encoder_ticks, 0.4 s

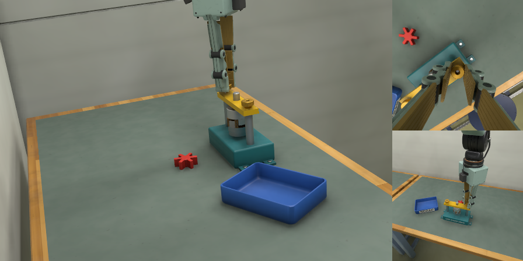R joints 10 36 103 0 41 -146, 780 -137 165, 0 0 -100, -70 -71 0, 26. Torso joints 153. Camera 1197 1045 510, -25 -90 -35, -95 30 -10
2166,2460,3218,2048,2514,389,26,153

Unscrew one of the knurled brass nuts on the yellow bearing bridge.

2166,2459,3219,2049,2514,145,41,153
